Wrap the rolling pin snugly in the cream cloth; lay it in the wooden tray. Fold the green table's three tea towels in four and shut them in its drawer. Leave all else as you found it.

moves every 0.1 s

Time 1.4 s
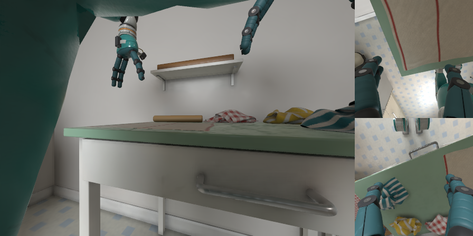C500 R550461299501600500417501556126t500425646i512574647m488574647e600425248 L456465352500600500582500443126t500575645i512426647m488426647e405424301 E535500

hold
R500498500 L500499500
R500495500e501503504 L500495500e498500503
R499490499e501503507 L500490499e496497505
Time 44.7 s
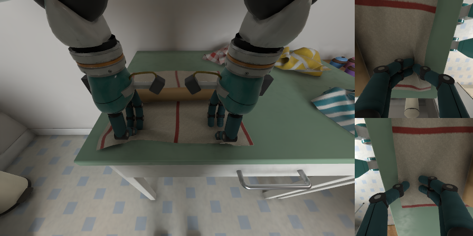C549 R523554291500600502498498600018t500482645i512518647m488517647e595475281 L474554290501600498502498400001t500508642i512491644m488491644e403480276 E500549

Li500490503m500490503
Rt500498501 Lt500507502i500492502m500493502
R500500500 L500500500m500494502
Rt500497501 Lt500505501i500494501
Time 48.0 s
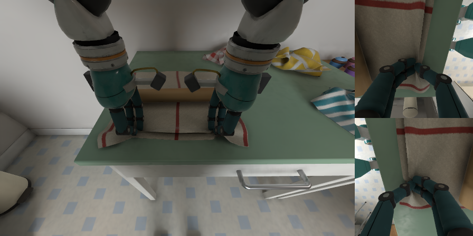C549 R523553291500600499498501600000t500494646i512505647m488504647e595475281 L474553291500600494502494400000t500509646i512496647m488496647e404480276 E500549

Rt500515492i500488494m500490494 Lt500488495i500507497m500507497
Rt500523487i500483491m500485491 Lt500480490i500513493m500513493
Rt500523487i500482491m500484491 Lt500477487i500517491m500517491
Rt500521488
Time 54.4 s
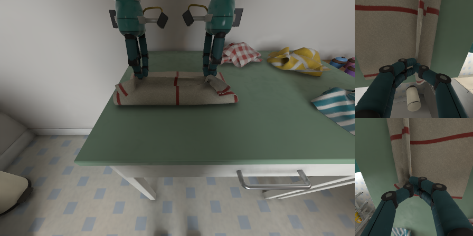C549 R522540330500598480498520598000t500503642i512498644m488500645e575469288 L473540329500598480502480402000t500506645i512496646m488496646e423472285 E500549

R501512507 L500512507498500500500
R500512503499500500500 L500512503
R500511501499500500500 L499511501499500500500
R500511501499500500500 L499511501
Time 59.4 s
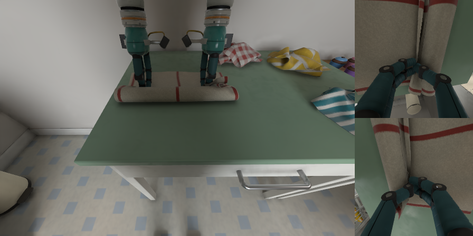C549 R522551332500597476498524597000t500504642i512498644m488500645e567477288 L473551331501597476502476403000t500506645i512496646m488496646e431479285 E500549

R500500501
Rt500511493i500492496m500490495 L500501501t500482490i500513493m500513493
R500500502501500500500t500498499i500503500m500501499 L500500502501500500500t500494496i500503497m500503497
Rt500491502i500507502m500505501 L500500502t500502500i500496500m500496500
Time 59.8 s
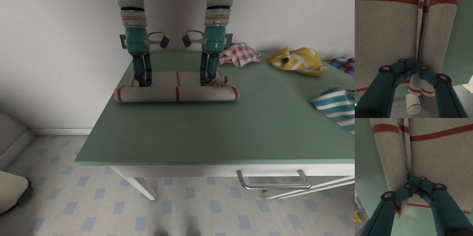C549 R522551332500597477498523597000t500502642i512499644m488501645e567477288 L473551331501597477503477403000t500506644i512495646m488495646e431479285 E500549

R500500502501500500500t500484503i500514502m500514502 L499500502501500500500t500510501i500489501m500489501
Rt500488504i500510503m500507502 L500500501501501500500t500507501i500492501m500492501
R500500501501500500500t500482504i500516503m500514502 L500500501t500510501i500490501m500490501
R500500502t500487505i500512504m500507502 L501500502501500500500t500505500i500496500m500496500
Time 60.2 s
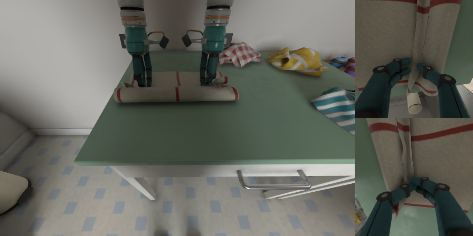C549 R522551333500598478498522598000t500492643i512506644m488511646e567477288 L473551332501598478502478402013t500516645i512485647m488485647e431479285 E500549

R500500502501500500500t500482504i500516504m500510501 Lt500508500i500494500m500495500
R499499502502500500500t500494501i500506501m500503500 L500500502501500500500
R500498503503500500500t500493500i500507500m500506500 L500498504503500500500t500505500m500497500
R500497505503500500500i500504500m500503500 L500497506504500500500t500502500i500498500m500497500
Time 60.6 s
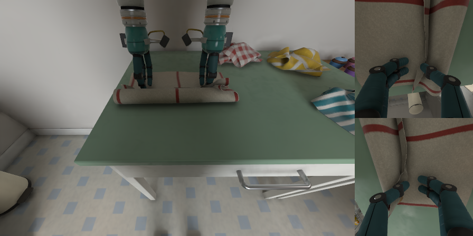C549 R522550334500598481498519598019t500481645i512517646m488517647e568476288 L473551333501598481502481402024t500522645i512481647m488481647e430478285 E500549

R500497507503500500500t500496500i500504500m500504500 L500497506504500500500t500499500
R500497507504500500500i500503500m500503500 L500497507504500500500t500499500i500498500m500498500
R500497507504499500500 L500496507504500500500t500500501
R500496506504500500500t500499500i500502500m500502500 L500495506504500500500t500501500i500498500m500499500
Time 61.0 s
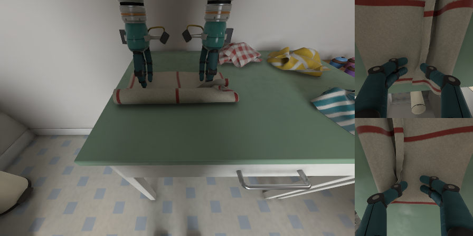C549 R522549338500599487498513599025t500478645i512520646m488521647e568475288 L473549336500599487502487401026t500522646i512479647m488479647e429477286 E500549

R499491504504500500500t500499500e508490501 L500490504504500500500m500499500
R500484502505500500500t500498500i500502500e512486501 L500485502505500500500t500501500m500499500
R501481500505500500500i500501500m500501500e514486500 L500482501505500500500t500501500i500499500m500499500
R500481500505500501500i500501500m500501500 L500481501505500500500t500502500i500499500m500498500
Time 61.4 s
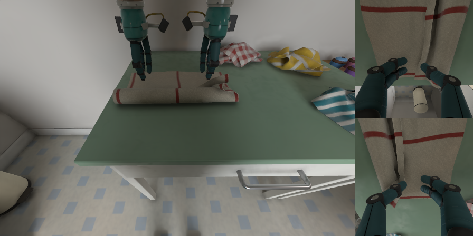C549 R522543339500600494498506600028t500477645i512522647m488522647e573470289 L473543338500600494502494400028t500523646i512478647m488478647e425473286 E500549

R500483500505500500500i500501500m500501500 L500483500505500500500e489487500
R500483501505500500500 L500483500505500500500t500501500
R500489501503500500500 L499489500
R500497500 L500497500
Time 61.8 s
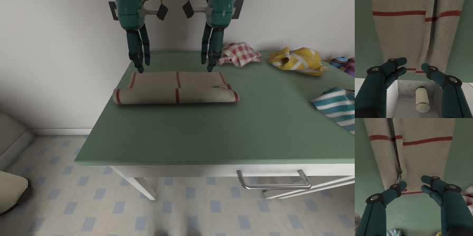C549 R522536339500600500498500600030t500476645i512523647m488523647e577466289 L473537338500600500502500400030t500524646i512477647m488477647e421469285 E500549

hold
hold
hold
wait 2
Rt500510502i500498502m500498502
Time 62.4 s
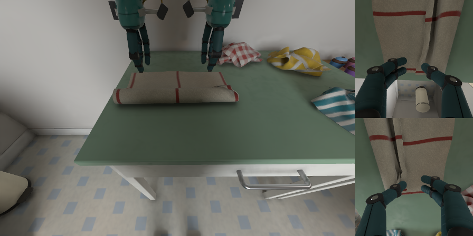C549 R522536339500600500498500600030t500476645i512523647m488523647e577466289 L473537338500600500502500400030t500524646i512477647m488477647e421469285 E500549

Rt500527501i500497506m500497506
Rt500546494i500492508m500492508
Rt500553484i500486506m500487506
Rt500539483i500488503
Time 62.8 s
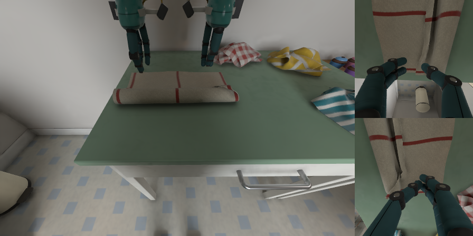C549 R522536339500600500498500600000t500516645i512520655m488520656e577466289 L473537338500600500502500400030t500524646i512477647m488477647e421469285 E500549

Rt500523486m500490500
Rt500519487i500489499m500489499
Rt500517488i500490499
Rt500517487i500488499m500489499 Lt500499500
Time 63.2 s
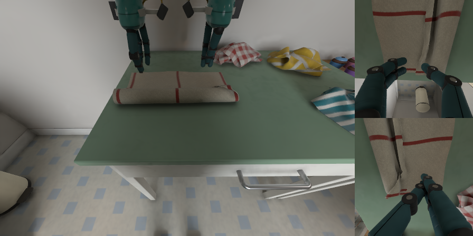C549 R522536339500600500498500600000t500521644i512524658m488524658e577466289 L473537338500600500502500400030t500524646i512477647m488477647e421469285 E500549

Rt500516488i500490499m500487498 Lt500490502i500502502m500502502
Rt500518486i500488499m500490499 Lt500473501i500503506m500504506
Rt500518485i500488498m500489499 Lt500454494i500508508m500508508
Rm500491499 Lt500447484i500513506m500514506
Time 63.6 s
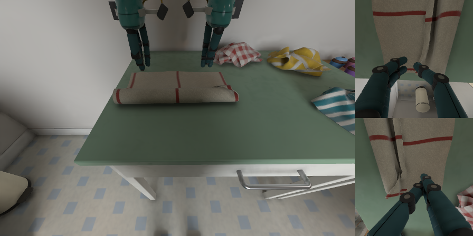C549 R522536339500600500498500600000t500520644i512523658m488523658e577466289 L473537338500600500502500400004t500500647i512479653m488478653e421469285 E500549

Rt500519484i500490499m500489499 Lt500461483m500512502
Rt500518484i500489499 Lt500477486i500510500m500510500
Rt500519483 Li500511499m500511499
Ri500489499 Lt500483489
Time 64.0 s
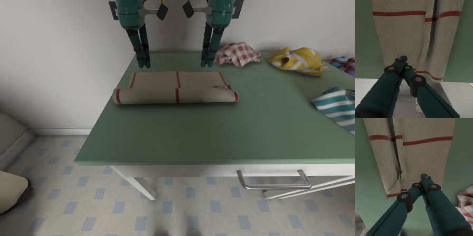C549 R522536339500600500498500600000t500519644i512522658m488522658e577466289 L473537338500600500502500400000t500479644i512477658m488477658e421469285 E500549

R500500499501500500500t500519483 L500500500502500500500t500483487i500511499m500510499
R499501497507498501500t500521480 L501501497507502499500t500484488i500513498m500509499
R498501494512496502500t500518483 L502501493512504498500t500482486i500510499m500508499
R498501491515495502500t500516485i500491499m500491499 L502501491515505497500t500483486i500511499
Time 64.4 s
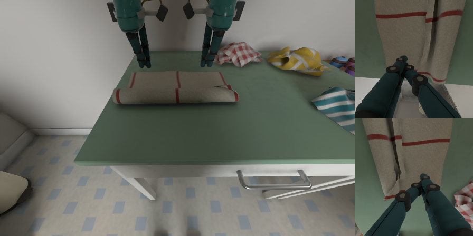C549 R522537338498600510495490599000t500518643i512522658m488522658e582465287 L473537337501599510499510400000t500480644i512477658m488476658e416469284 E500549

R498502491515495503500t500519483 L502502491515505497500t500482485i500509499m500507499
R498502491515495503500t500520482m500492499 L503502492515505497500t500482485i500511499m500509499
R498502492515495502500t500518483m500493499 L503502492515505498500t500482484
R498502492515495503500i500493499 L502502492515505498500m500510499
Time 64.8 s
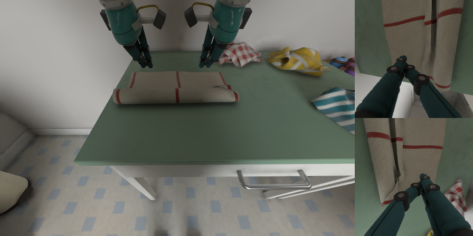C549 R521537335493594533488467594000t500518643i512521658m488521658e591465284 L474538334506594533493533406000t500480643i512477658m488476658e407470280 E500549

R498502492515496503500t500517484m500493499e515502493 L502502492515505497500t500482484i500512499m500509499
R498502492515496502500t500518483 L502502492515505497500t500480482i500511499m500508499
R497502492515495502500t500517483 L503502492515505497500t500482484m500507499e488507491
R498503492515495502500t500518482 L503502492515505498500t500482484i500510499
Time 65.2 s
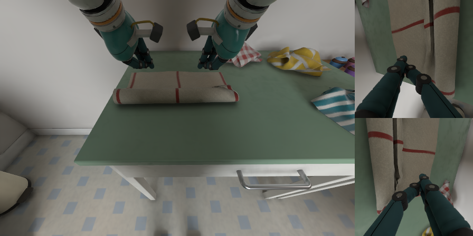C549 R520538332487585550485448584000t500516643i512520657m488520657e597467281 L475538331511585551488552415000t500480643i512477658m488477658e400473276 E500549

R498503492515495503500t500518483 L503502492515505498500t500483484m500508499
R499504492515495503500t500519482 L502503492515505497500t500485485m500509499
R498502492515495502500t500518483 L502502492515505497500t500484484i500509499
R498502492515495502500t500522479 L502502492515505497500t500483484m500509499
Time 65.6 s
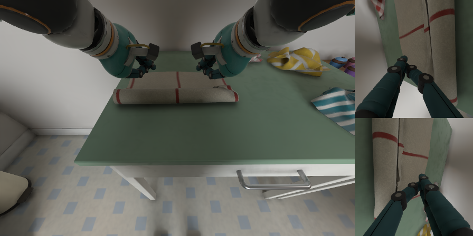C549 R519539328478569569481428567000t500515642i512519657m488519657e602475277 L477539327519569569484572432000t500481642i512478658m488478658e395480271 E500549

R498503493515495502500t500520481 L502503493515504498500t500484485i500508499
R499507495509497502500 L502507494509502499500t500484484m500509499e497514493
R500509496503499501500t500521481 L501509496503501499500m500505499e500508497
R500510497501500500500t500520482e498506500 L500510498t500484484i500507499m500506499e500507498
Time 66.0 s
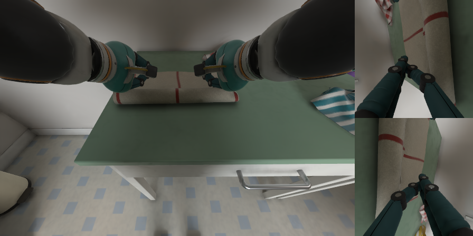C549 R518541326473559576481419555000t500515642i512519657m488519657e605482274 L477541325523559578483581444000t500482642i512479658m488479658e394486267 E500549

R500512497 L500512497t500483483e501508498
R500511498t500517483 L500511497t500484484m500506499
R500510497t500518483 L500510497m500506499
R500506498t500519482 Lt500480481
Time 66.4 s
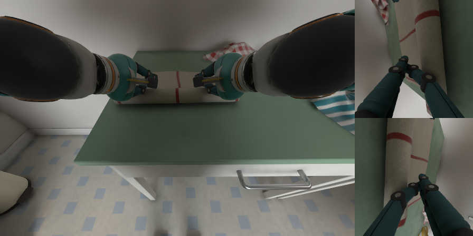C549 R518546325473558577481419555000t500515642i512519657m488519657e604485273 L477546324523559577483581444000t500483641i512480657m488480657e394490266 E500549

Rt500520484i500495499 L500502499t500482484m500506500
Rt500525482i500494499m500494499 Lt500479484i500507499m500507499
R500501500t500527480i500493499 Lt500480485m500508499
Rt500529478m500493499 Lt500478485i500508499m500509499
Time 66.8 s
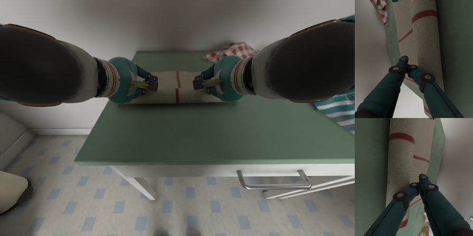C549 R518546325473559577481419555000t500517643i512520657m488520657e604485273 L477547324523559577483581444000t500482642i512480657m488479657e394490266 E500549

Rt500521485i500491499m500492499 Lt500480486i500509499m500510499
Rm500490499 L500499501t500480486
R500499501t500520484m500490499 L500498501t500482486
Rt500521483 Lt500483486
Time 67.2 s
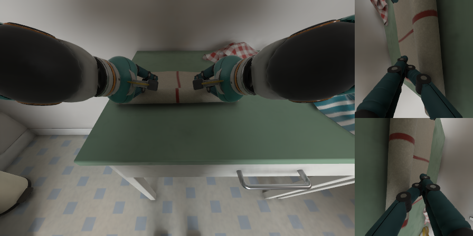C549 R518546325473558577481419555000t500520643i512521658m488521658e604485273 L477546324523559577483581444000t500479643i512478658m488477658e394490266 E500549

Rt500517485i500490499 Lt500485487i500510499m500512499
Rm500490499 Lt500483485i500509499m500511499
Rt500515486i500490499 Lt500484485
R500501500t500518483i500491499m500491499 L500501500t500483484
R500503500m500492499 L500503500t500485485m500510499
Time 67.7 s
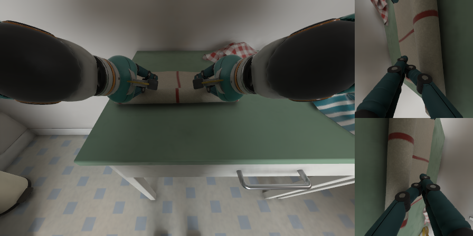C549 R518546325473558577481419555000t500519643i512521658m488521658e604485273 L477546324523559578483581444000t500480642i512479658m488477658e394490266 E500549

L500504500t500485485i500508499
R500502500t500516485i500492499m500492499 Lt500483484
Rt500515485 Lt500485485i500507499
Lt500483485i500508499m500510499
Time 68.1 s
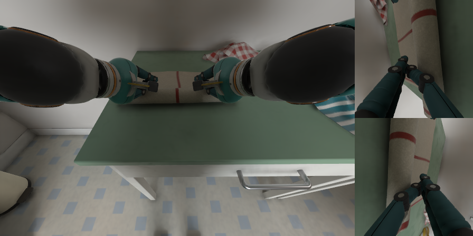C549 R518547325473558577481419555000t500518642i512521658m488521658e604486273 L477547324523559578483581444000t500481641i512479658m488478658e394490266 E500549

Rt500517485i500492499 Lt500483487m500511499
Rt500520484i500491499m500492499 Lt500480485i500509499
Rt500523483m500491499 Lt500481487m500511498
R500500500t500525481i500491499 L500501500t500482487i500509499
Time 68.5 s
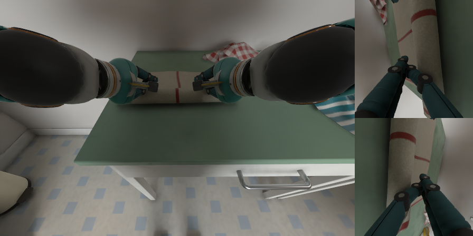C549 R518547325473559577481419555000t500520642i512521658m488521658e604486273 L477547324523559577483581444000t500480643i512480658m488478658e394490266 E500549

Rt500521485i500490499 Lt500482488m500512498
Rt500518487m500489498 Lt500483487
Rt500519485m500489499 Lt500482486
Rt500518485 Lt500483486m500511499
Ri500489499m500492499 Lt500484486i500509499
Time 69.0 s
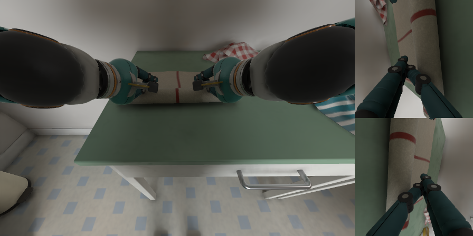C549 R518547325473558577481419555000t500521642i512523658m488523658e604486273 L477547324523559577483581444000t500480643i512479658m488478658e394491266 E500549

R500502500t500518484 L500502500t500481482
R500504500t500516485 L500503500t500484485m500510499
Rt500517483m500492499 L500503500t500482485m500511499
Ri500489499m500493499 Lt500481485i500510499
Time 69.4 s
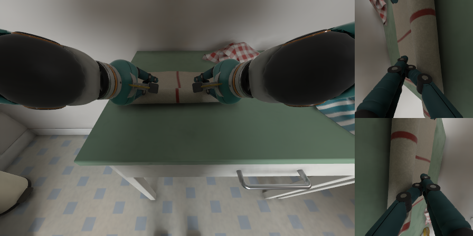C549 R518548325473558577481419555000t500521642i512522658m488522658e604487273 L477548324523559578483581444000t500480642i512479658m488478658e394491266 E500549

Rt500518484m500492499 Lt500479484m500512498
Rt500519485i500489499m500490499 Lt500478484
Rt500521483m500488499 Lt500473478i500511498
Rt500523482i500488498m500491499 Lt500472477
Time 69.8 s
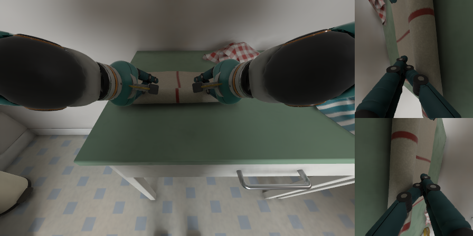C549 R518548325473559576481419555000t500521642i512523658m488523658e604486273 L477549324523559577483581444000t500477642i512478658m488477658e394491266 E500549

Rt500528476m500488498 Lt500481485i500511499m500514498
R500501500t500523481 L500500500t500483487i500508499
R500502500t500519485i500487498m500489499 L500502500t500485489i500508499m500514498
R500502500t500516488m500492499 L500503500i500509499m500514497
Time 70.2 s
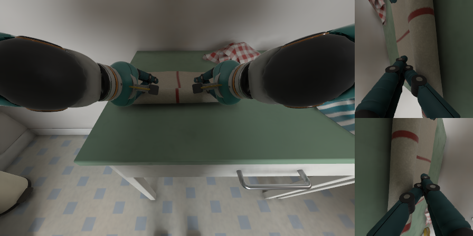C549 R518548325473558577481419555000t500522643i512523658m488523658e603487273 L477549324523559577483581444000t500478643i512478658m488477658e394492266 E500549

Lt500485489i500508499m500513497
Rm500490499 Lt500484489i500508499m500513497
Rm500491499 Li500509499m500513497
Rt500517488i500487498 Lt500485490i500509499m500513497
